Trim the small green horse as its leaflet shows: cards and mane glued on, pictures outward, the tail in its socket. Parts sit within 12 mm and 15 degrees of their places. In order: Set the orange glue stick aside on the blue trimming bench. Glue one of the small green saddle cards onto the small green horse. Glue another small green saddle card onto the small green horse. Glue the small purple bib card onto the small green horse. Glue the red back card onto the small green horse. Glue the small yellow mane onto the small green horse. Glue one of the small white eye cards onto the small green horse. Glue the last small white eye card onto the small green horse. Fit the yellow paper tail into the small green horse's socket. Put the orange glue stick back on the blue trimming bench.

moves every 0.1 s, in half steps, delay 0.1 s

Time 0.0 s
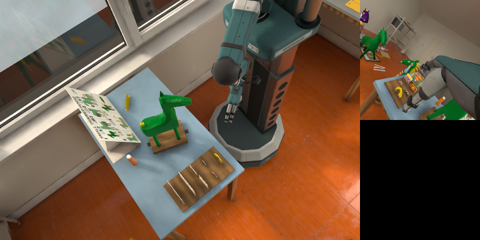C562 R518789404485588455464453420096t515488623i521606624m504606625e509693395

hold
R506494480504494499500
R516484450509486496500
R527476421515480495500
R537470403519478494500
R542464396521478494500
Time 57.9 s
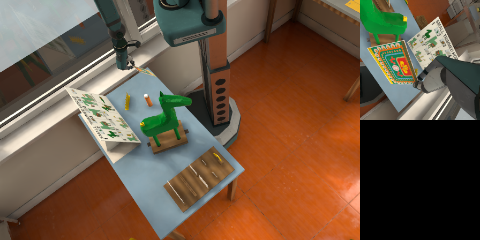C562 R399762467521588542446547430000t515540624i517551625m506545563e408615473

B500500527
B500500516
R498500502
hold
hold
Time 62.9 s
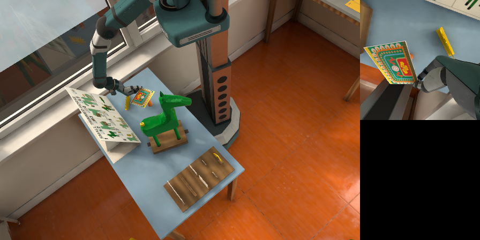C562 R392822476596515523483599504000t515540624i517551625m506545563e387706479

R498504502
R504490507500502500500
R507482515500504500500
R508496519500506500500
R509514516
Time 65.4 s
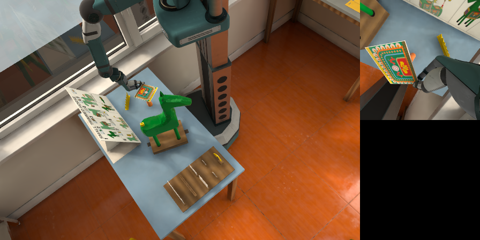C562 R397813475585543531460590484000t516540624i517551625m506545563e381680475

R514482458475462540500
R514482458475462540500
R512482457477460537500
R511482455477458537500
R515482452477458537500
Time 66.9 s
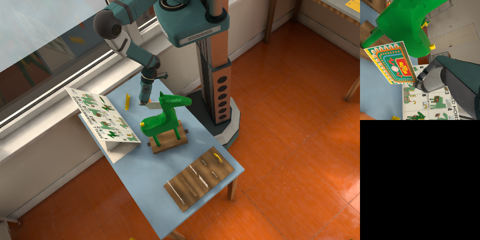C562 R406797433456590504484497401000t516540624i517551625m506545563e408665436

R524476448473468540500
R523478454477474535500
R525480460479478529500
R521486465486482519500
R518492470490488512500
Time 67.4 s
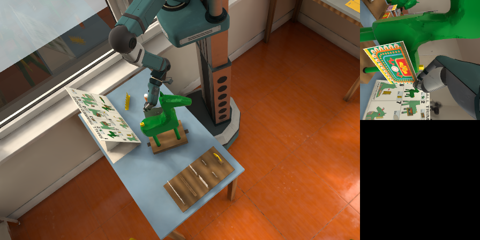C562 R411790420433569473514476404000t515540624i517551625m506545563e419677428

R511496482
R505498493498498502500
hold
hold
R500502500500500500500
hold
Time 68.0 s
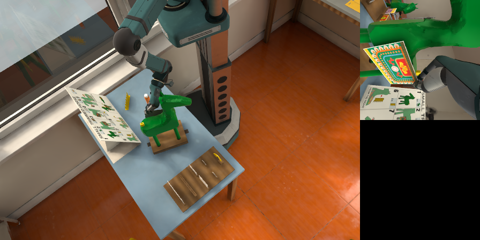C562 R413789416431565468519474405000t515540624i517551625m506545563e423679426

R501500496
R503500487502498498500
R506500480503496495500
R508500478
R507500482502498498500
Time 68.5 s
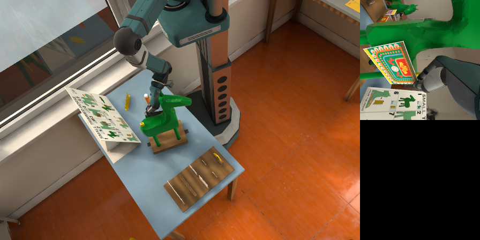C562 R414789414433567468520475405000t515540624i517551625m506545563e424677425

R505500487500498498500
R504500491
R501500496
hold
hold
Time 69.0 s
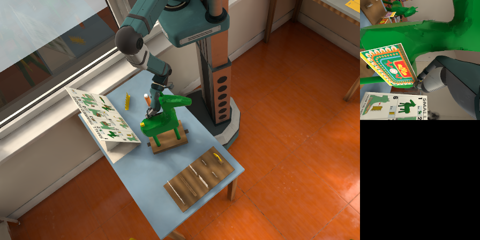C562 R415789410434568467522475406000t515540624i517551625m506545563e426676425

hold
Rt502510496i501491496
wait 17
R500500502
R501500504
hold
hold
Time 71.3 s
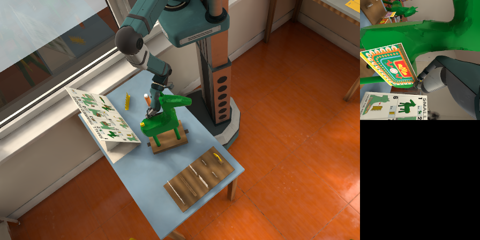C562 R415789411434568467522475406000t515541624i517552625m506545563e426676425

hold
R498500502
hold
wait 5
R500498502
hold
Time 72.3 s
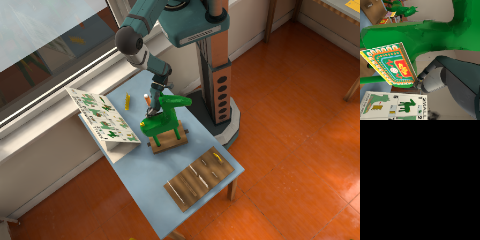C562 R415789411434568467521475406000t515541624i517552625m506545563e425676425

R498500502
R499500504
hold
hold
hold
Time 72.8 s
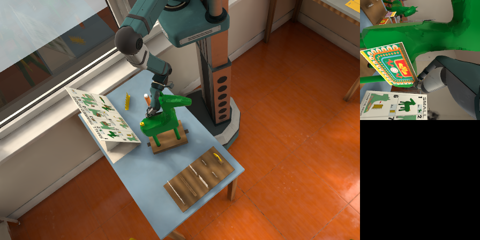C562 R415789412434568467521475406000t516541624i517552625m506545563e425676425

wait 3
R500500498
R499500496
R499500496
R499500496
R499500496
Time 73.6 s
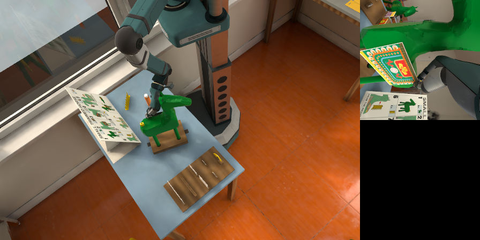C562 R414789411434568467521475406000t516541624i517552625m506545563e425676425

hold
R500500498
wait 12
Rt501505499i501495499
Rt499500500i500499500
Rt500498500i500502500
Rt500496500i499504500
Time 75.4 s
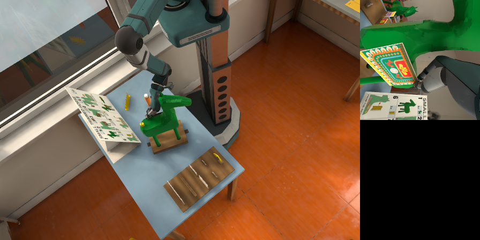C562 R414789410434568467521475406000t515540624i517552626m506545563e425676425

Rt500496499i499505499
hold
Rt500498500i499504500m500501503
Rt500498501i499503501m500500505
Rm500497506
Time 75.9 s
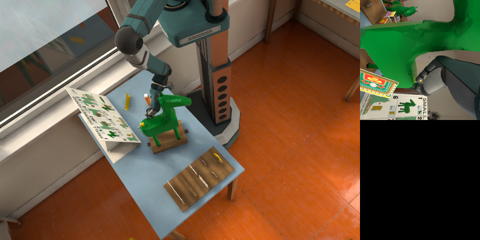C562 R414789410434568467521475406001t515535623i516557625m506545564e425676425

Ri500501500m500499506
Rm500501504
Ri500501500m500501504
hold
Rm500499503
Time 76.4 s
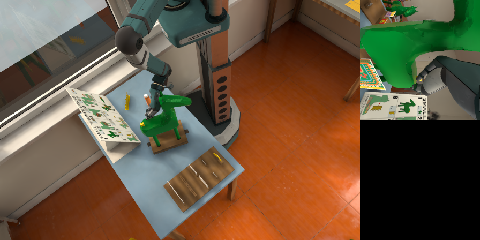C562 R414789410434568467521475406003t515534624i516560625m506544571e425676425

hold
hold
hold
hold
R500498502t500499500
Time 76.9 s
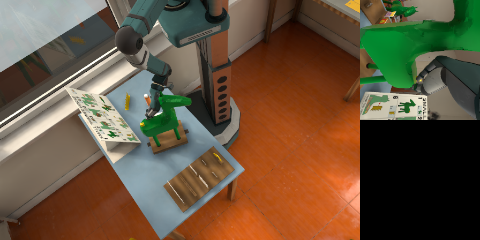C562 R414789410434568467521475406003t515534624i516560626m506543575e425676425

R503486504t500496500i499504500
R505474505
R505464513
R499464527502502502500
R473484540502512500500
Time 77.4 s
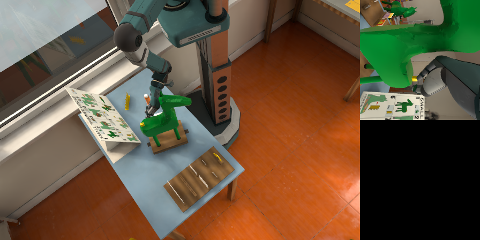C562 R415784412434568467522475406008t515530624i515564626m506544575e426671425

R449512549504520497500
R438540557508524498500
R445558560511520502500
R478568553516506507500
R510572541521492512500
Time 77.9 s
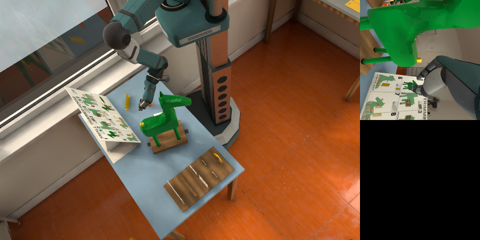C562 R404789426431570481506480402009t515530624i515564626m506544575e413676432

R521564532521488512500
R515550525516490509500
R507526515
R501508506
hold
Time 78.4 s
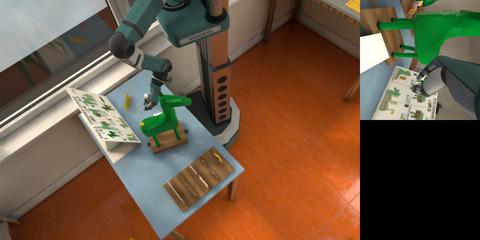C562 R407804434426566486514495401009t515530624i515564626m506544575e413691434

hold
hold
B500500494
B500500482
B500500468
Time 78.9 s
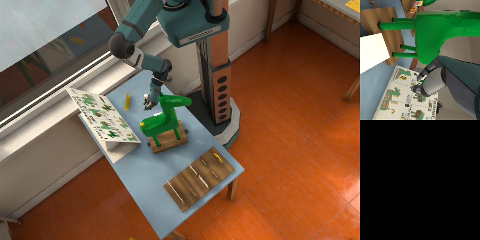C562 R406804435426566487514495401009t515530624i515564626m506544575e413691434

B500500456
B500500446
B500500438
B500500431
R498500502 B500500427
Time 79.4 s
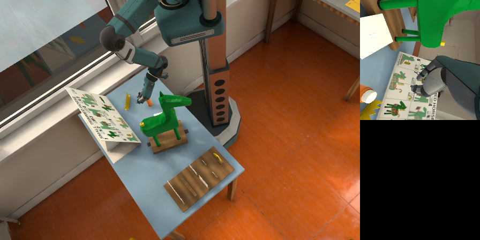C562 R395804448425566500496495400009t515530624i515564626m506544575e401691446

B500500425
R500500502500500500500 B500500426
B500500429
B500500435
B500500442
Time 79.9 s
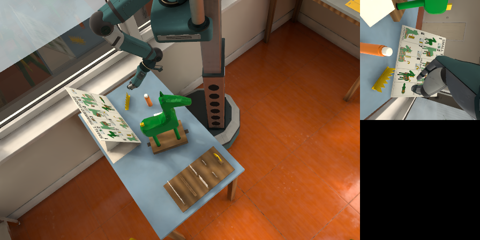C562 R382804473428566521468495405009t515530624i515564626m506544575e387691470

B500500451
B500500463
R500498498 B500500475
B500500488
B498500496
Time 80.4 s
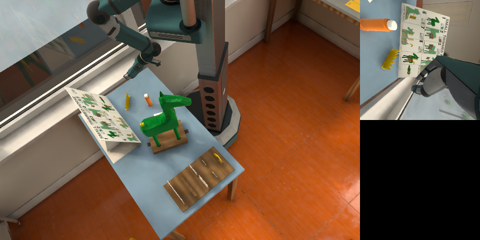C562 R377804489432566533453495412009t515530624i515564626m506544575e382691485

B493500496
R502500500 B487500492
B481500487
B474500482
B468501478
